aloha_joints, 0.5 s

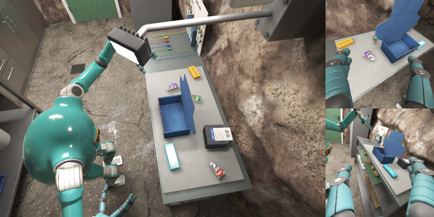R joints 5 43 83 128 -42 85 -140, 273 -369 215, 60 80 -10, 77 -53 36, 126, tips 0 -75 146, 12 74 147, -12 74 147. L joints 68 71 13 106 -89 84 -87, 570 278 253, 63 -58 -52, -64 -76 8, 126, tips 0 75 145, 12 -74 147, -12 -74 147. Torso joints 366. Base. Camera 459 -487 1005, 12 50 -86, 96 -28 -3
[1.182, 1.235, 0.231, 1.845, -1.548, 1.464, -1.518, 1.00, 0.000, 0.075, 0.145, 0.012, -0.074, 0.147, -0.012, -0.074, 0.147, 0.090, 0.750, 1.440, 2.241, -0.729, 1.481, -2.441, 1.00, 0.000, -0.075, 0.146, 0.012, 0.074, 0.147, -0.012, 0.074, 0.147, 0.366, 0.000, 0.000, 0.000]

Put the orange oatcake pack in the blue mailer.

[1.236, 1.276, 0.109, 1.628, -1.626, 1.479, -1.719, 1.00, 0.000, 0.075, 0.145, 0.012, -0.074, 0.147, -0.012, -0.074, 0.147, 0.089, 0.750, 1.441, 2.241, -0.729, 1.481, -2.441, 1.00, 0.000, -0.075, 0.146, 0.012, 0.074, 0.147, -0.012, 0.074, 0.147, 0.366, 0.000, 0.000, 0.000]
